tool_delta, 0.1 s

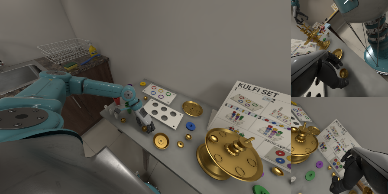R 480 285 -21, 0 100 0, 42 0 91, 34, tips 15 13 110, 15 81 111, 6 43 75. L -6 505 270, 0 100 0, -81 0 59, 43, tips 15 -17 125, 24 -76 126, 6 -75 125. Base. Head 36 44. Camera 537, 0 70 71, 100 0 0

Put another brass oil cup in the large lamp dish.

R500500500500500500499t500500499i500501500m500500500 L500500512500500500499t500500500i500500500m500499500 B500500500
